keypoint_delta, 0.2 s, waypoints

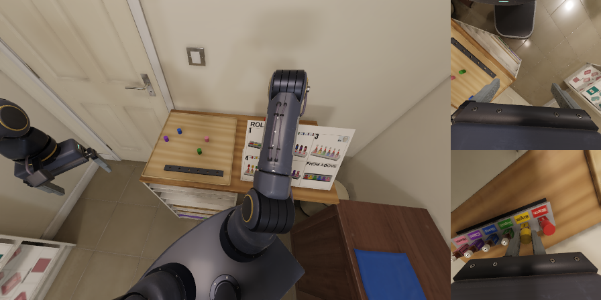R 276 648 648, 0 100 0, -82 0 57, 22. L -391 416 191, 0 100 0, -82 0 -58, 110. Base. Head -35 55. Camera 740, 0 82 57, 100 0 0

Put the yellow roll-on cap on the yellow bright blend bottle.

R500502500475500506525500493 L500500500500500500500500500
